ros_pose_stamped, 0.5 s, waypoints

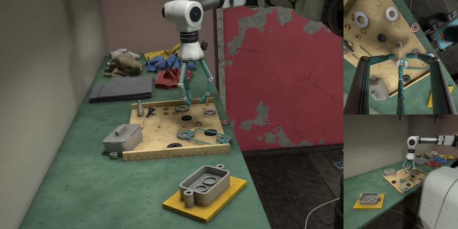R 500 -248 114, 0 1 -100, -44 90 1, 37, tips 0 -25 200, 22 12 200, -22 12 200. Base. Camera 443 1108 608, 9 -93 -37, -99 -7 -8
pose: {position: {x: 0.5004, y: -0.2477, z: 0.1140}, orientation: {x: 0.224, y: -0.975, z: -0.003, w: 0.000}}
gripper: {position: 0.0371}
thumb: {thumb_x: 0.0000, thumb_y: -0.0249, thumb_z: 0.1996}
index: {index_x: 0.0217, index_y: 0.0124, index_z: 0.1996}
middle: {middle_x: -0.0217, middle_y: 0.0124, middle_z: 0.1996}
base: {forward: 0.0000, left: 0.0000, turn_left: 0.000}

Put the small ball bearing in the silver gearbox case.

pose: {position: {x: 0.4896, y: -0.2780, z: 0.0387}, orientation: {x: 0.300, y: -0.954, z: -0.003, w: 0.002}}
gripper: {position: 0.0377}
thumb: {thumb_x: 0.0000, thumb_y: -0.0247, thumb_z: 0.1996}
index: {index_x: 0.0220, index_y: 0.0125, index_z: 0.1997}
middle: {middle_x: -0.0221, middle_y: 0.0125, middle_z: 0.1997}
base: {forward: 0.0000, left: 0.0002, turn_left: 0.000}
